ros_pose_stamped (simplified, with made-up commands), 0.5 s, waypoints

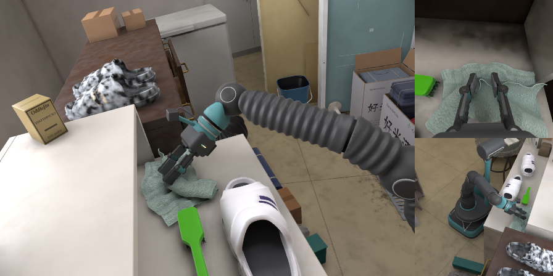R 234 671 888, -38 76 -53, 89 45 0, 30. Camera -305 461 1335, 82 15 -55, 5 -98 -19
pose: {position: {x: 0.2336, y: 0.6714, z: 0.8880}, orientation: {x: -0.459, y: -0.746, z: -0.255, w: 0.411}}
gripper: {position: 0.0297}

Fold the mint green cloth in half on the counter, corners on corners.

pose: {position: {x: 0.2358, y: 0.6667, z: 0.8981}, orientation: {x: -0.459, y: -0.746, z: -0.255, w: 0.411}}
